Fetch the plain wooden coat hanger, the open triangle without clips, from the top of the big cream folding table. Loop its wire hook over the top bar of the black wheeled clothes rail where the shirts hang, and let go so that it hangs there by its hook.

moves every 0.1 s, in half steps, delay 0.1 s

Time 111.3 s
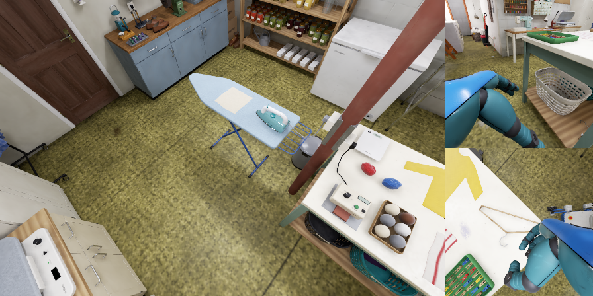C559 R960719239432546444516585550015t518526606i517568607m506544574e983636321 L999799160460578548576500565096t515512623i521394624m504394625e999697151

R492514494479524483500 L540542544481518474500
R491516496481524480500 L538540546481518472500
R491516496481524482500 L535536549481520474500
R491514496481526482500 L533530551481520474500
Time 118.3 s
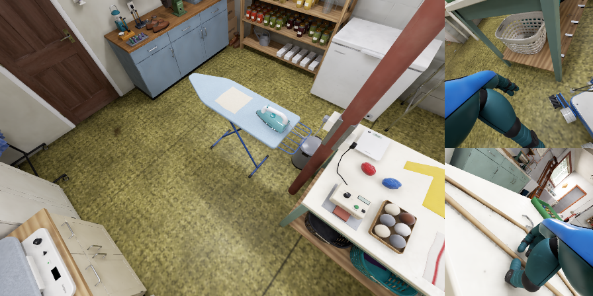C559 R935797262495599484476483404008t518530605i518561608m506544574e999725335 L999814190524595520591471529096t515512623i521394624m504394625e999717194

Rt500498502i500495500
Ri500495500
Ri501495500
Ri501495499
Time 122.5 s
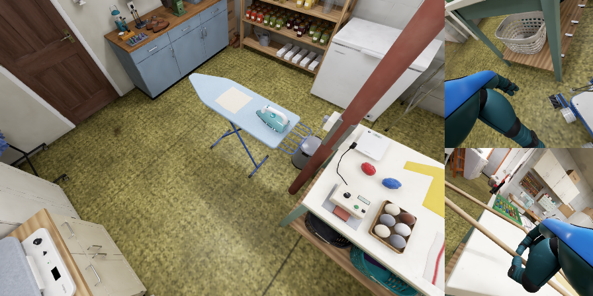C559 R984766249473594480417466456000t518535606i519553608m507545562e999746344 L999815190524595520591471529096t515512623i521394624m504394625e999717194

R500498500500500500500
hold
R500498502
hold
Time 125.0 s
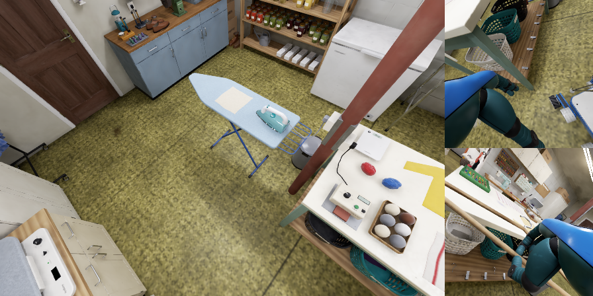C559 R999766326468594486409466476000t518535606i519553608m507545562e999747400 L999814250528595513595471508096t515512623i521394624m504394625e999717234

B507498499
B510495498
B513493498
B517491497
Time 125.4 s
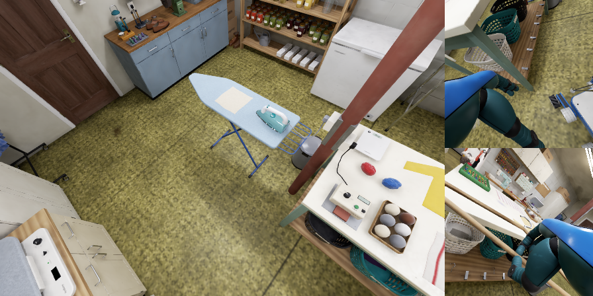C559 R999766325469594487409466476000t518535606i519553608m507545562e999747402 L999815248528595514595471507096t515512623i521394624m504394625e999717235

B520490496
Rt501517489i504480484 B523489495
B525489495
R500498498 B529487494
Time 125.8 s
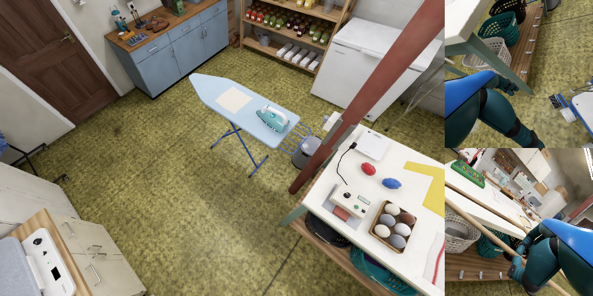C559 R999766333469594487409466478000t518535606i519553608m507545562e999746408 L999814255528595513595471506096t515512623i521394624m504394625e999717240

B531485493
B534483493
B537482493
B540480492
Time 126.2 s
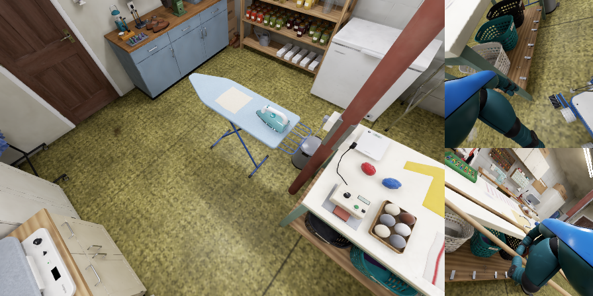C559 R986766342468594488408466479000t518535606i519553608m507545562e999746416 L999815263529595513595471504096t515512623i521394624m504394625e999717247

B542479491
B545478490
B547477490
B549476490
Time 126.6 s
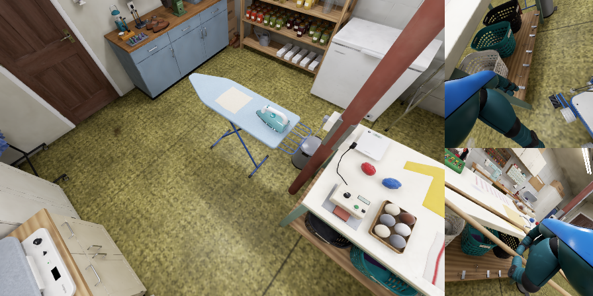C559 R970766356468594489408466482000t518535606i519553608m507545562e999746427 L999815276529595512596471502096t515512623i521394624m504394625e999717258

B551475490
B554473489
B556472488
B558472488
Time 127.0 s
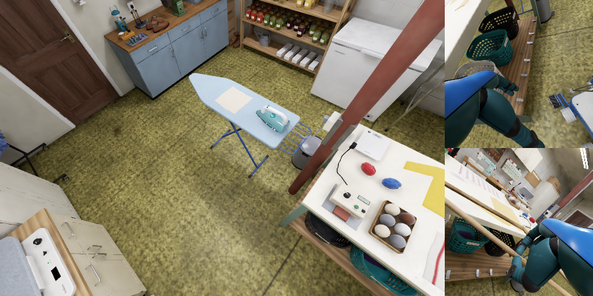C559 R951766374468594490407466485000t518535606i519553608m507545562e999746442 L999815292529595511596471499096t515512623i521394624m504394625e999717271

B558471488
B561469487
B561470487
B564469487
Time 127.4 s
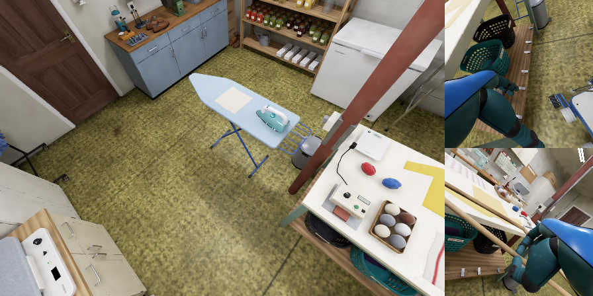C559 R929766396467594491407467488000t518535606i519553608m507545562e999746460 L985815311530595510595470495096t515512623i521394624m504394625e999717288

B565468487
B566467486
B567467486
B567467486
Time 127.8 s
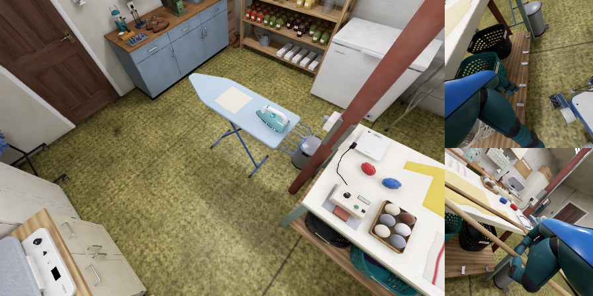C559 R906766420467594492406466492000t518535606i519553608m507545562e999746480 L958815333530595509595471491096t515512623i521394624m504394625e999717307

B568466486
B568465486
B569465486
B569466486
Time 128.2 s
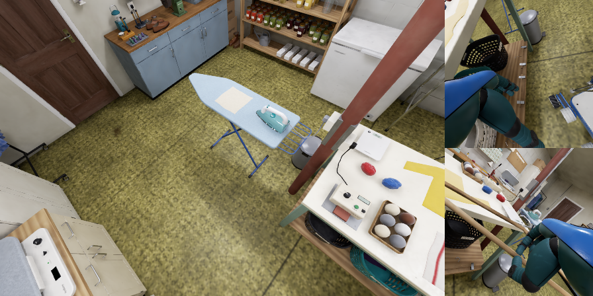C559 R883766446467594494406466496000t518535606i519553608m507545562e986746503 L932815358531595508595471487096t515512623i521394624m504394625e999717328

B569466485
B569466485
B566467486
B567467486
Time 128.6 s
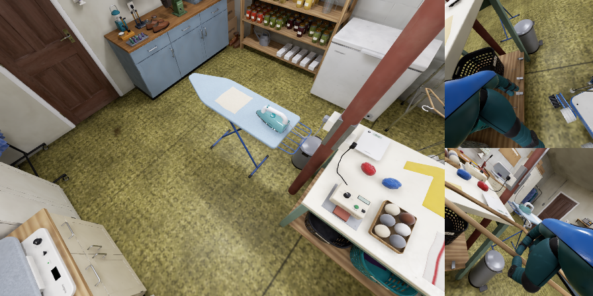C559 R860766475467594495406467500000t518535606i519553608m507545562e966746526 L905815384531595506594470483096t515512623i521394624m504394625e978717351

B568466486
B565468487
B564468487
B565468486
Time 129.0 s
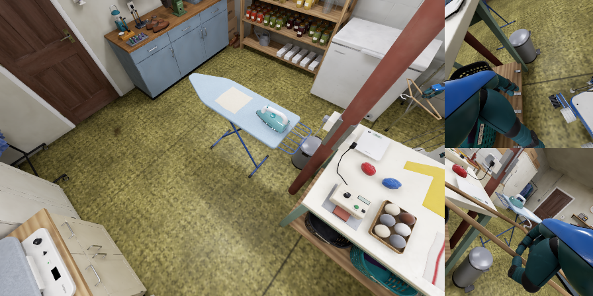C559 R840766503466594496406467504000t518535606i519553608m507545562e948746550 L881815410531595505593470479096t515512623i521394624m504394625e952717374

B562469487
B561469488
B560470488
B558471488
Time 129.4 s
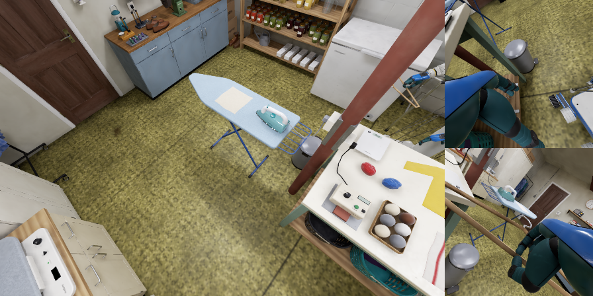C559 R822766530466594498406467508000t518535606i519553608m507545562e931746573 L859815436531595504592470476096t515512623i521394624m504394625e929717397

B557472488
B556473488
B554474488
B550475489
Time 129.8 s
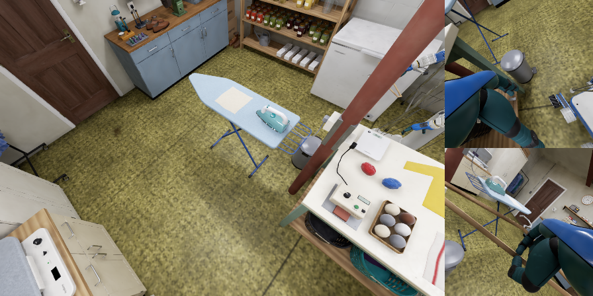C559 R807766556466594499406466511000t518535606i519553608m507545562e917746594 L841815461531595502591471472096t515512623i521394624m504394625e908717419

B550475490
B547477491
B544478491
B542479491
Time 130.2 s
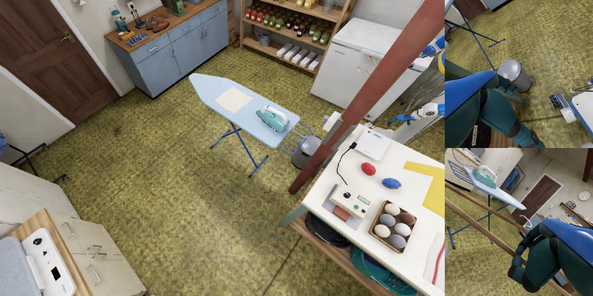C559 R794766578466594500407467514000t518535606i519553608m507545562e906746613 L825815482532595501590470469096t515512623i521394624m504394625e892717438

B539481492
B537482492
B534483493
B531485494
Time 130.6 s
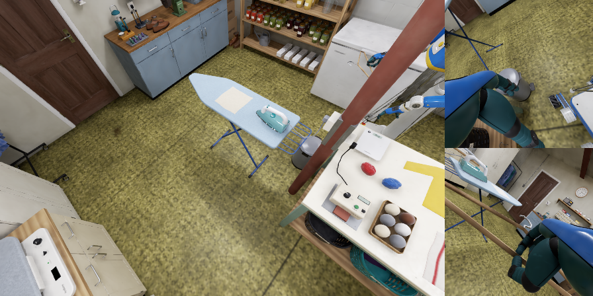C559 R785766597466594501407467517000t518535606i519553608m507545562e897746629 L813815500532595501590470467096t515512623i521394624m504394625e878717454

B527487494
B525488495
B522489496
B519491496
